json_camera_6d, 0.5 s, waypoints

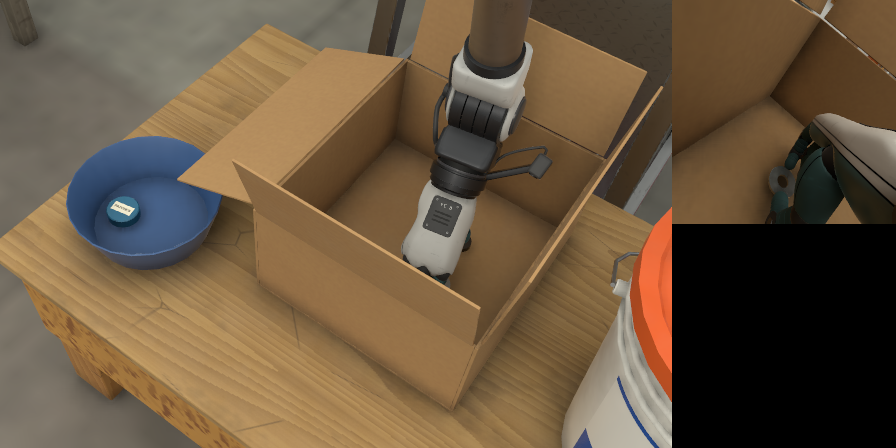R 119 77 971, -5 60 80, -43 71 -56, 18, tips 17 22 107, 17 65 108, 6 44 69, -10 40 61. Camera 1197, 5 -60 -80
{"arm": {"position": [0.119, 0.077, 0.971], "rotation": [0.902, 0.372, -0.217, -0.428, 0.712, -0.557], "gripper": 0.018, "thumb": [0.017, 0.022, 0.107], "index": [0.017, 0.065, 0.108], "middle": [0.006, 0.044, 0.069], "ring": [-0.010, 0.040, 0.061]}}

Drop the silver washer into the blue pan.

{"arm": {"position": [0.121, 0.054, 0.938], "rotation": [0.902, 0.372, -0.217, -0.428, 0.712, -0.556], "gripper": 0.014, "thumb": [0.017, 0.023, 0.105], "index": [0.018, 0.061, 0.106], "middle": [0.006, 0.044, 0.066], "ring": [-0.010, 0.041, 0.059]}}
